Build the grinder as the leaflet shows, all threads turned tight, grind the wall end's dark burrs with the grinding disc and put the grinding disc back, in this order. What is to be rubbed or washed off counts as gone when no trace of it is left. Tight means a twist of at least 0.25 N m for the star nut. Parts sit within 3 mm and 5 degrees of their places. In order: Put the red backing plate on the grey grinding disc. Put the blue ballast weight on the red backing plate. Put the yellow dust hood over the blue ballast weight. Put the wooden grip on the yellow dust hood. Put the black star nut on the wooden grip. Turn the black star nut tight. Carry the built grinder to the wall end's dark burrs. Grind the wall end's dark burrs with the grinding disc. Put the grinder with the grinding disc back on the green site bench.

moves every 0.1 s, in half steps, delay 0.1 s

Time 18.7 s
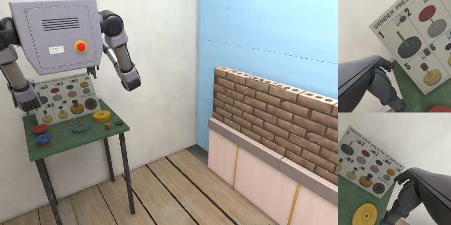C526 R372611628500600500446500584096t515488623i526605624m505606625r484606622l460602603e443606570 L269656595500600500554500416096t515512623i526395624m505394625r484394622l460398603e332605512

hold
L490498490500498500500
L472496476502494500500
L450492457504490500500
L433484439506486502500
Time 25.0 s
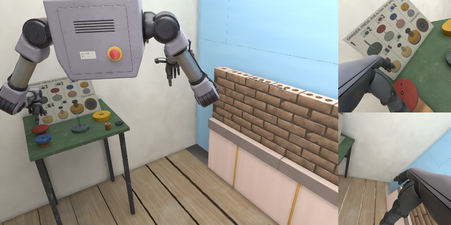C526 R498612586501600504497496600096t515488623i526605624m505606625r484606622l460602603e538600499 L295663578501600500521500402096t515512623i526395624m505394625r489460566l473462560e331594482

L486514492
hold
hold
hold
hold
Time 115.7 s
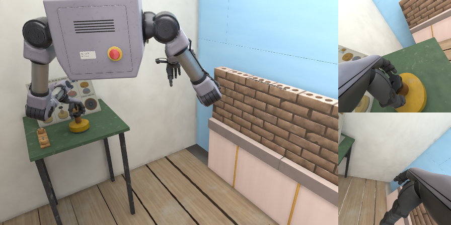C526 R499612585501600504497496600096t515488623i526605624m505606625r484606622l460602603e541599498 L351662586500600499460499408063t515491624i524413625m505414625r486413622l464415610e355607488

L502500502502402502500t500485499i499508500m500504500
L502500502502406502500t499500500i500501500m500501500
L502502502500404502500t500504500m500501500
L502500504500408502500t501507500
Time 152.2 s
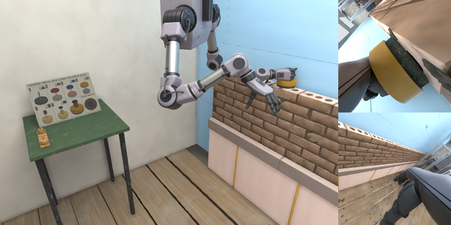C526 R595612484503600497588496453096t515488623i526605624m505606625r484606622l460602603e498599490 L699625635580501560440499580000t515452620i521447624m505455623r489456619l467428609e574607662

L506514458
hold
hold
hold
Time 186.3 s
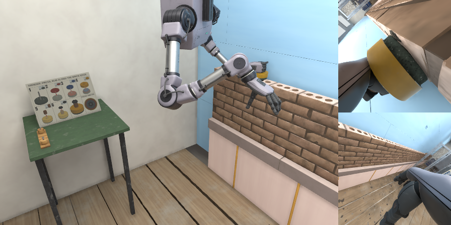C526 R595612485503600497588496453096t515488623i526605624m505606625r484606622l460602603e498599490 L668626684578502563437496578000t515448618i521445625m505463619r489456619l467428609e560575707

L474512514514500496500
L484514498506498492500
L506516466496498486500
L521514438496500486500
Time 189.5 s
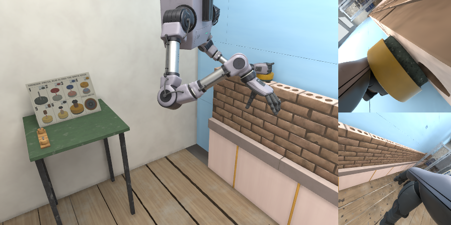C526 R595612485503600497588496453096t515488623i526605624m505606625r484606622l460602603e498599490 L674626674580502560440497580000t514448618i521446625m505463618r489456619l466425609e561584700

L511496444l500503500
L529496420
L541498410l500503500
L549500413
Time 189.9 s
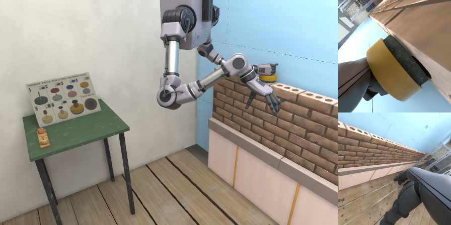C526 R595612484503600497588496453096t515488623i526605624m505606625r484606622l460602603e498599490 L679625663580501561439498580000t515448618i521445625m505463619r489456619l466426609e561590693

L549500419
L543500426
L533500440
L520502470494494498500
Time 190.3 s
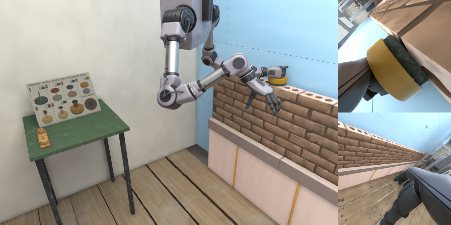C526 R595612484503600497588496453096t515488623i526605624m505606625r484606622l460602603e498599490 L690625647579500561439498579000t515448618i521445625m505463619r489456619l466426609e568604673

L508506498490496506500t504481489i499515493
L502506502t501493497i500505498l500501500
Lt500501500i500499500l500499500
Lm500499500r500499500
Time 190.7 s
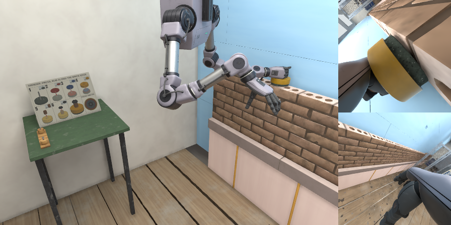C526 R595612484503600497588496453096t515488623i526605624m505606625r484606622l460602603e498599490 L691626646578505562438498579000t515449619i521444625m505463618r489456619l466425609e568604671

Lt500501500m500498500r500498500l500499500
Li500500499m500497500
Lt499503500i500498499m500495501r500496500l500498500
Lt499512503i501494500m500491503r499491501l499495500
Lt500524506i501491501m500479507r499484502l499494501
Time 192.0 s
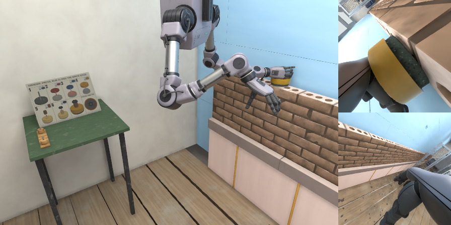C526 R595612484503600497588496453096t515488623i526605624m505606625r484606622l460602603e498599490 L691626646578506563437500578080t515511620i524414626m505418626r486420622l460398603e568605670

L492496500t501487504i500503500l500501501
L486490494t500485503l501503502
Lt500488502i500504500
L496496498t500492501l500501501
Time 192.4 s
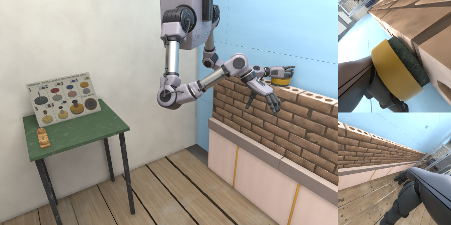C526 R595612484503600497588496453096t515488623i526605624m505606625r484606622l460602603e498599490 L689625646577506563437499578077t515503624i524411625m505413626r486413622l460397602e567605670

Lt500497500i500502500
Lt500490500i500505500m500502499
Lt500499500i500501500m500500499l500501501
L498500498496500506500t500499500i500499500m500499500l503512505
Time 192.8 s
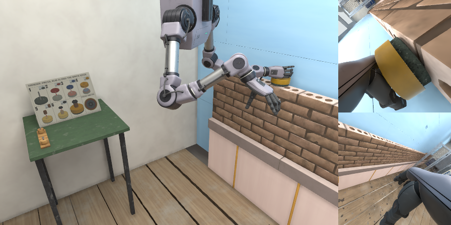C526 R595612484503600497588496453096t515488623i526605624m505606625r484606622l460602603e498599490 L689624645578506563437500578067t515495624i524414625m505413625r486413622l460398603e567605670

L496498496490500512500
L492496494484502520500l502511504
L490496492480502526500l500502501
L490494492478502528500
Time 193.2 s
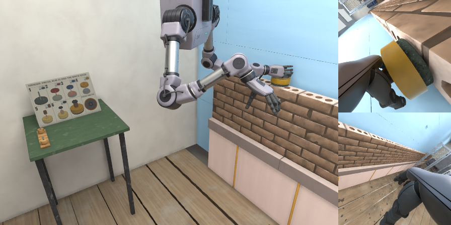C526 R595612484503600497588496453096t515488623i526605624m505606625r484606622l460602603e498599490 L688624645577517561438500578066t515494624i524413625m505412625r486413622l464413610e565605670

L490494490478502528500
L490494492478502530500l500499500
L490494492480500530500
L490490492480502530500l500501500
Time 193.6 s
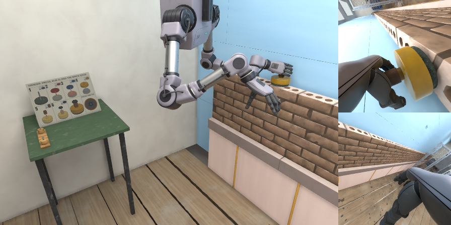C526 R595612484503600497588496453096t515488623i526605624m505606625r484606622l460602603e498599490 L686624643572543555440500580066t515494624i524413625m505412625r486413622l463412609e564606668

L492488492478502530500
L494488494478502530500
L494488494478502530500
L494488496478502530500
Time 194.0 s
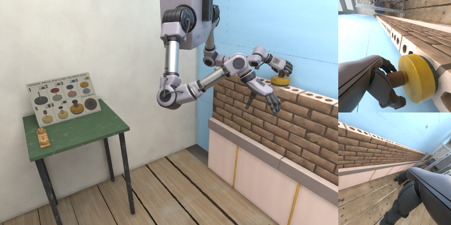C526 R595612484503600497588496453096t515488623i526605624m505606625r484606622l460602603e498599490 L683623640561566544441500581066t515494624i524413625m505412625r486413622l464413609e570602675

L496488498478502530500
L498488498480502530500
L498486498480502530500
L500486500478502530500
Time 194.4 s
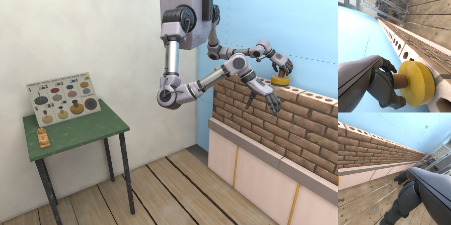C526 R595612484503600497588496453096t515488623i526605624m505606625r484606622l460602603e498599490 L682621639544584532443500582066t515494624i524413625m505412625r486413622l463413609e580593686

L500488500478502532500t500498500i500502500m500502500r500501500l500502500
L502490500480502530500t500495500i499506500m500505500r500505499l501505500
L502492500480502530500t500495500m500509500r501508499l501505500
L504492502480502530500t500495500i499505500m500505500r500505500l501505500
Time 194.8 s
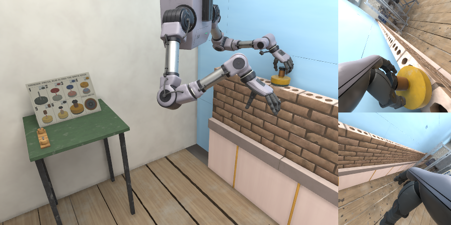C526 R595612484503600497588496453096t515488623i526605624m505606625r484606622l460602603e498599490 L681619638524595517444500583063t515492624i524415625m505414625r486414622l464415609e589580695

L504492504480502530500t500495500i500505500m500505500r500505500l501505500
L504494502484502526500m500503500
L504496502488500518500t500501500i500500501m500501500
Lt500491499i500505499m500503499
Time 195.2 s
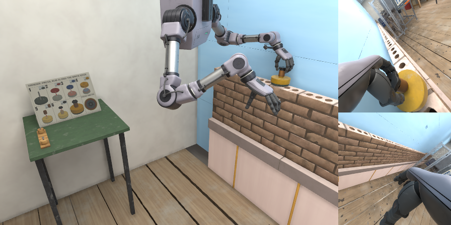C526 R595612484503600497588496453096t515488623i526605624m505606625r484606622l460602603e498599490 L681617639504600503446499584050t515486624i523422625m505421626r486422621l465422609e596573697

L500500500498500502500t500499500i500501500m500501500
Lt500496500i500503500m500502500
L500500500t501487498i499507499m500505499r500505500l501505500
Lt500497500i500503500m500503500r500503500l501503500
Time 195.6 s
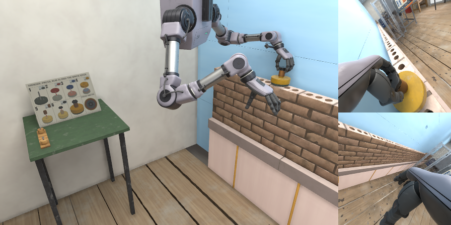C526 R595612484503600497588496453096t515488623i526605624m505606625r484606622l460602603e498599490 L681617638500600500445500584044t515483624i523424626m505423625r486422621l465422609e597573697

Lt500497500i500505500m500505500r500505500l501504500
Lt499504501i500499501m500504501r500505500l501505500
Li500499500m500505500
Lt500498500i500502500m500501500r500505500l501505500
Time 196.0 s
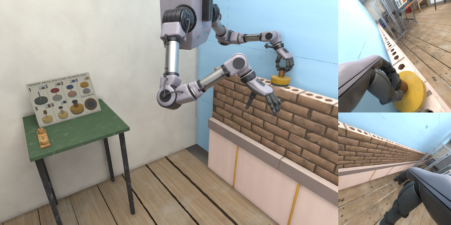C526 R595612484503600497588496453096t515488623i526605624m505606625r484606622l460602603e498599490 L681617638500600500445500584037t515480624i523428626m505428625r487428621l467427609e597572697

Lt501481496i499511498m500504498r500504500l501504500
Lt503466490i499518496m500508497
Lt503469490i499517495m500509497r500502500
Li499518495m500510497r500502500l500501500
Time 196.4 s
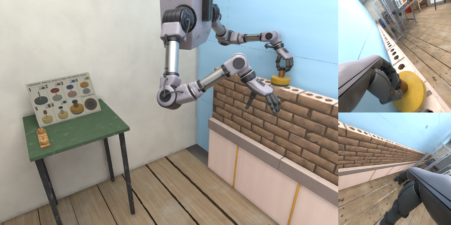C526 R595612484503600497588496453096t515488623i526605624m505606625r484606622l460602603e498599490 L681617638500600500445500584032t515477624i523429625m505429625r487433621l468433609e597572697

Lt502471490i498519494m500512496r500502500l500502500
hold
Lt503468488i498521493m500513496
Lt504464486i498523493m500514496
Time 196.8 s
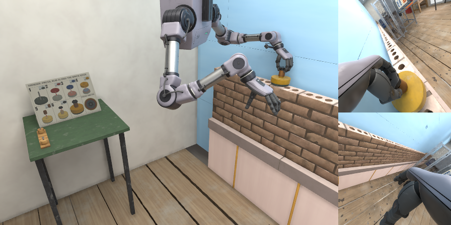C526 R595612484503600497588496453096t515488623i526605624m505606625r484606622l460602603e498599490 L680617638500600499445501584031t515475624i523430625m505429625r488435621l468435609e597572697

Lt505462484i498524492
L500490500m500515495
L500478500
L504464496502496502500
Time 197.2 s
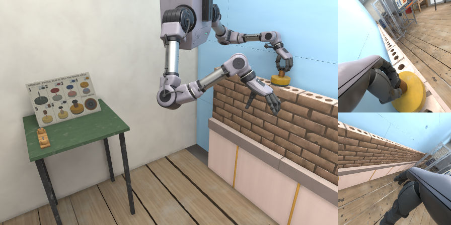C526 R595612484503600497588496453096t515488623i526605624m505606625r484606622l460602603e498599490 L680617638500600499445501584030t514474623i523429625m505428626r488435621l468435609e597572698

L506452490500488500500i498525491r500506498
L508452482500478500500
L506468476500470500500
L506484470500466500500
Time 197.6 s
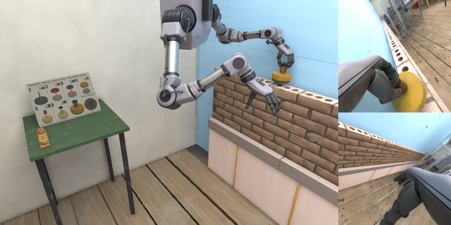C526 R595612484503600497588496453096t515488623i526605624m505606625r484606622l460602603e498599490 L681609636499600500435500576030t514474623i523429625m505429626r488436621l468435609e598570698

L506490470500464500500
L508488470500464498500
L508488470500464498500
L508490470502464500500
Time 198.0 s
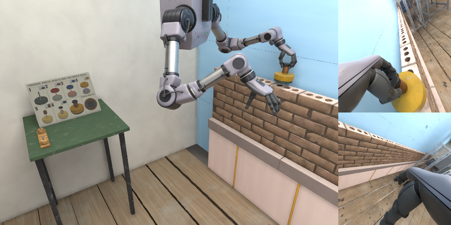C526 R595612484503600497588496453096t515488623i526605624m505606625r484606622l460602603e498599490 L682609629500600499417500556030t515474623i523429625m505429626r488437621l468435609e597584687

L506490470502464500500
L506488470500466498500
L508488472500464498500
L508488470502464500500
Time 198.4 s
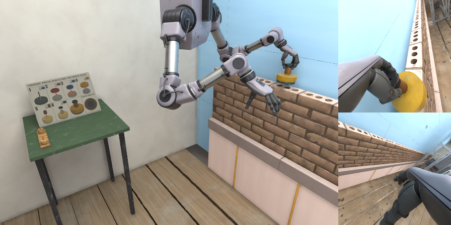C526 R595612484503600497588496453096t515488623i526605624m505606625r484606622l460602603e498599490 L683608622500600499404500527030t515474623i523429625m505429626r488437621l468435609e596599662

L506488470502466500500
L506488470502464500500
L508490470502464500500
L508488470500466500500
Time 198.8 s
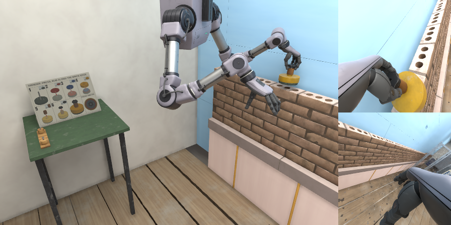C526 R595612484503600497588496453096t515488623i526605624m505606625r484606622l460602603e498599490 L684608617499600499400499503030t515474623i523429625m505429625r488437621l468435609e597603645

L506488470500466498500
L506488470502464498500
L508488470502464500500
L508488470500464500500
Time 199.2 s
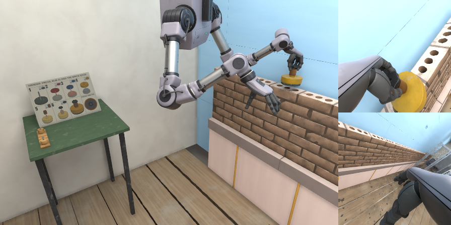C526 R594612484503600497588496453096t515488623i526605624m505606625r484606622l460602603e498599490 L686607609500600499404500472030t515474623i523429625m505429625r488437621l468435609e597603623

L508488472502464500500
L506490474502468500500
L506488476500472500500
L504490484500480500500
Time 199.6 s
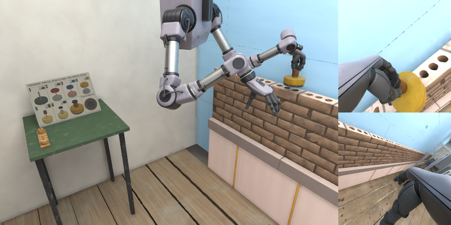C526 R595612484503600497588496453096t515488623i526605624m505606625r484606622l460602603e498599490 L686607604500600499413500451030t515474623i523429625m505429626r488437621l468435609e598600613

L504490492
hold
hold
hold
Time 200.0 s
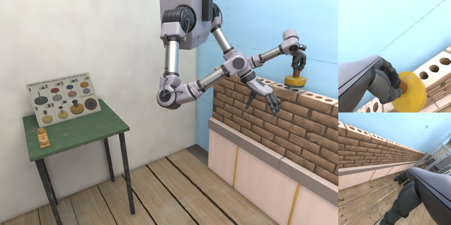C526 R595612484503600497588496453096t515488623i526605624m505606625r484606622l460602603e498599490 L687607602500600500416500446030t515474623i523429625m505429625r488437621l468435609e599598610

hold
hold
hold
L504492502
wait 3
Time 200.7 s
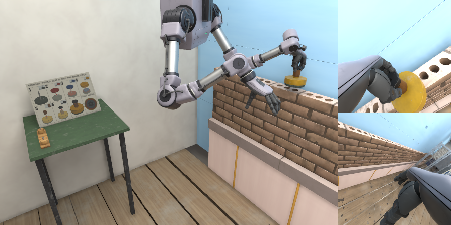C526 R595612484503600497588496453096t515488623i526605624m505606625r484606622l460602603e498599490 L687607603500600500416500446030t515474623i523429625m505429625r488437621l468435609e599598610

hold
B499500502
B497499506
L502490500t505464485m500516494 B495497512
B492495517
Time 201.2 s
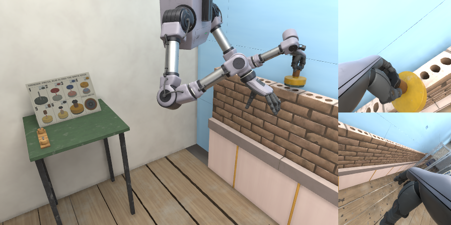C526 R595612485503600497589496454096t515488623i526605624m505606625r484606622l460602603e499599490 L687607604500600500416500446030t515474623i523429625m505429626r488437621l468435609e598598611

B490495522
B488494527
B486492531
B483491535
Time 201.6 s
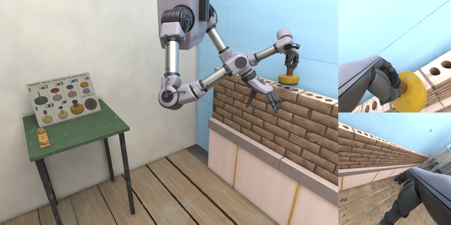C526 R597612489503600497592496460096t515488623i526605624m505606625r484606622l460602603e501599488 L680607615500600499420499440030t515474624i523429625m505429625r488437621l468435609e592598615

B481490541
B480489545
B478488550
B476487552
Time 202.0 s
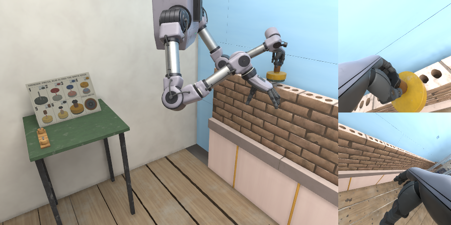C526 R600612499503600498596496472096t515488623i526605624m505606625r484606622l460602603e504599486 L667607633500600499428500431030t515474624i523429625m505429625r488437621l468435609e579598623

B474485557
B473484560
B472484563
B470483566
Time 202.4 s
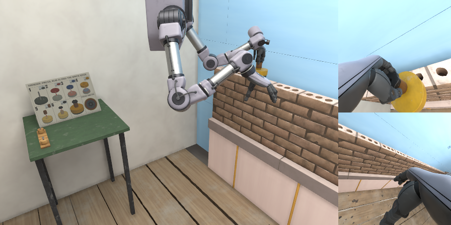C526 R601612512504600498599496489096t515488623i526605624m505606625r484606622l460602603e510599483 L644607656500600499441499419030t515474624i523430625m505429625r488437621l468435609e559598631

B469482570
B468481572
B466480576
B465480579
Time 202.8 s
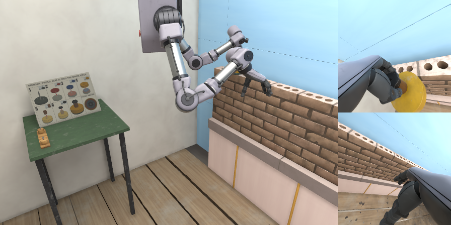C526 R600612529504600499599496510096t515488623i526605624m505606625r484606622l460602603e517599481 L612607679500600499459499409030t515474624i523430625m505429625r488437621l468435609e534598636

B464479580
B464479581
B463478583
B463478583
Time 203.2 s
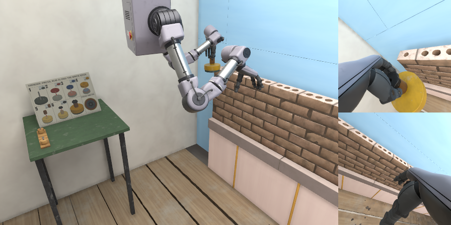C526 R594612550504600500593496537096t515488623i526605624m505606625r484606622l460602603e528599481 L564607697500600499486499401030t516474624i523430625m505429625r488437621l468435609e497598634

B462477585
B462477585
B463477585
B463478584
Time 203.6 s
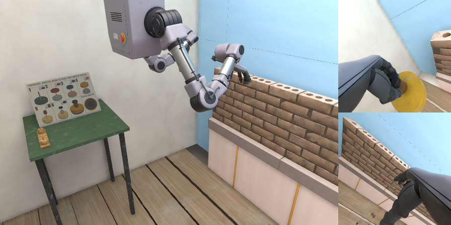C526 R584612565504600501582496557096t515488623i526605624m505606625r484606622l460602603e534599482 L521607701501600499509499400030t516474624i523430625m505429625r488437621l468435609e474598626

B462478586
B462478585
B463478583
B463478583
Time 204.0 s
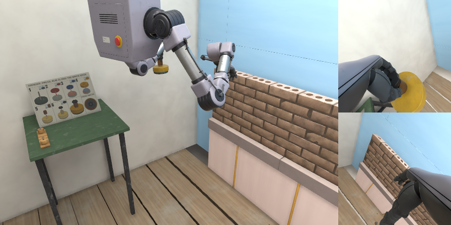C526 R569612579503600502565496576096t515488623i526605624m505606625r484606622l460602603e543599487 L473607695501600500534499406030t516474624i523430625m505429625r488438621l468435609e447598610

Lt503464485m500516494r500503499 B465479579
B465479579
B466480577
B466480576
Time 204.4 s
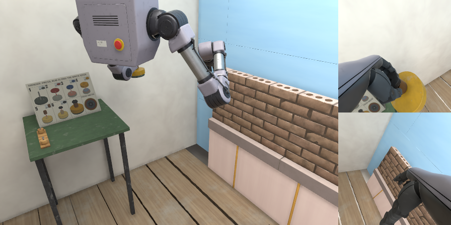C526 R553612588503600503544496590096t515488623i526605624m505606625r484606622l460602603e549599492 L431607677501600500556499417030t515474624i523430625m505429625r488437621l468435609e426598589

B468481571
B470482568
B471484565
B472485561
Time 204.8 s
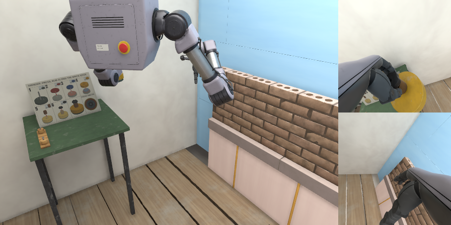C526 R536612593502600503522496597096t515488623i526605624m505606625r484606622l460602603e554599499 L397607652501600500574499432030t515474623i523430625m505429625r488437621l468435609e413598565

B473485560
B476486555
B477487551
B478488547
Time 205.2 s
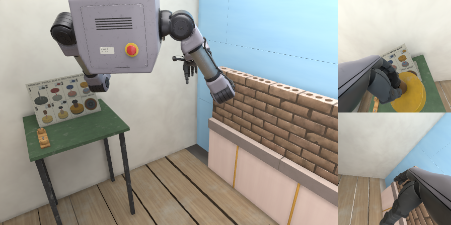C526 R521612594502600504504496600096t515488623i526605624m505606625r484606622l460602603e557599505 L374607627501600500585499447030t514474623i523430625m505429625r488437621l468435609e405598544

B480489544
B483490539
B485492534
B486493530
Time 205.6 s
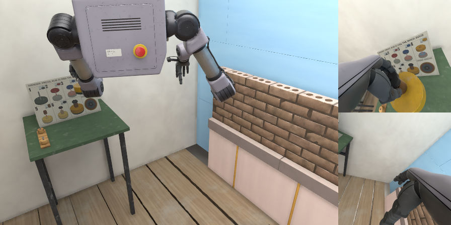C526 R511612593501600504491496599096t515488623i526605624m505606625r484606622l460602603e558599510 L361607605501600500591499459030t514474623i523430625m505429625r488437621l468435609e403598528

B488494525
B491495520
B493497515
B496498510
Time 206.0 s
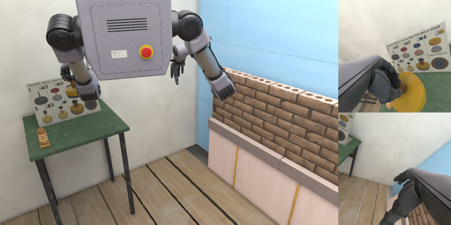C526 R505612592501600504483496598096t515488623i526605624m505606625r484606622l460602603e559599512 L354607592501600500594499466030t514474623i523430625m505429625r488437621l468435609e402598518

B498499505
hold
hold
hold
